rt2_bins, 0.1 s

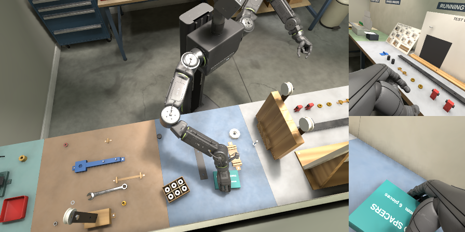R 602 -415 15, 10 14 -98, 80 -60 0, 81, tips 13 -19 99, 17 88 105, 3 82 105, -11 81 102, -24 86 87. L 401 404 193, 47 -67 -58, -82 -57 0, 15, tips 13 -20 104, 13 -59 105, 5 -36 62, -8 -34 55, -18 -33 50. Base. Camera 610 -709 1098, -39 27 -88, 64 77 -5

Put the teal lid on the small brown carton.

0 128 128 128 128 128 128 0 128 128 128 128 128 128 128 126 128 128 129 128 129 128 129 128 128 128 128 128 128 208 128 128 128 128 128 128 128 128 128 128 128 128 128 128 128 128 128 128
